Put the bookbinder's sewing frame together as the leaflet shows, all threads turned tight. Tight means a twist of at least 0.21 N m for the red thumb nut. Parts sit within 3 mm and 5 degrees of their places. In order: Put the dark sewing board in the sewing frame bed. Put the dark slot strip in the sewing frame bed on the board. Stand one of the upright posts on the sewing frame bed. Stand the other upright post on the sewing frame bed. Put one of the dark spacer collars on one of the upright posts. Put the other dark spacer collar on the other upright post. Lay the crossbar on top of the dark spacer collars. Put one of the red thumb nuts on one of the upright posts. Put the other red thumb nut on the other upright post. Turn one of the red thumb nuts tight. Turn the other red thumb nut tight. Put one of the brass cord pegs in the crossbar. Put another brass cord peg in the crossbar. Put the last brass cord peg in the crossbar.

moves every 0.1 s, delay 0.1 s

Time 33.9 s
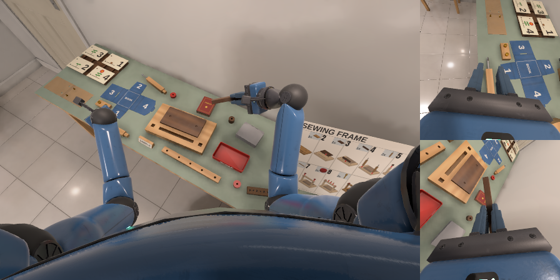C562 R517647368437563546486433573012e554651272 L378678373442565550566500575031e438648268

R444538497478511510500
R445540495479512508500
R446541494480513506500
R447541494481514504500
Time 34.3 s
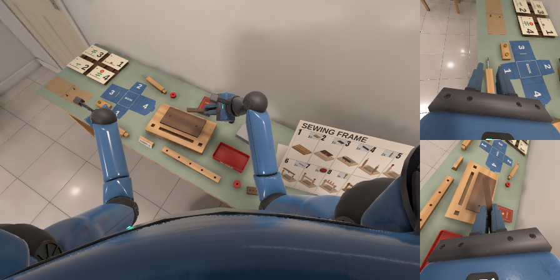C562 R493664366437568536508459591012e549651272 L378678373442565550566500575031e438648268

R448542494482515502500
R450541493485515501500
R452537493488515500500
R456532494491514499500
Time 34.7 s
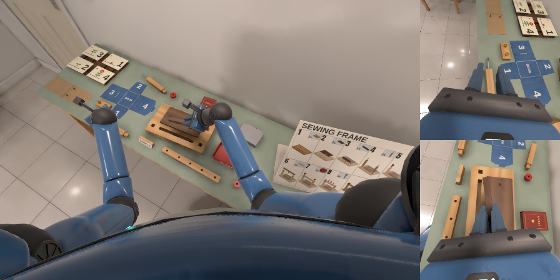C562 R471681363443575533529481594012e543650275 L378678373442565550566500575031e438648268

R466523496494511499500
R477515498497508499500
R488508498
hold
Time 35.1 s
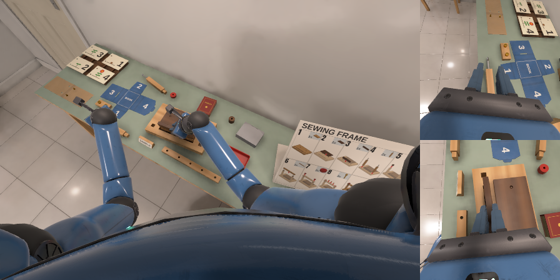C562 R460689362448578535540486590012e538648277 L379678373443565550566500575031e438648268

hold
hold
R500505500
R500509499500500501500
